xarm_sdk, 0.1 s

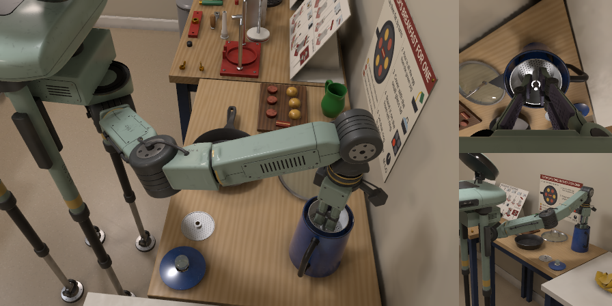R 786 -244 165, 0 0 -100, -41 -91 0, 13. Base. Camera 637 -714 868, -9 66 -75, 99 14 1
arm.set_servo_cartesian([785.7, -243.8, 164.6, -179.8, -0.1, -24.1])
arm.set_gripper_position(90)
base.move(0.0, 0.0, 0.0)

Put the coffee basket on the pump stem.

arm.set_servo_cartesian([785.8, -244.2, 146.0, -179.7, 0.0, -24.0])
arm.set_gripper_position(0)
base.move(0.1, -0.1, 0.0)
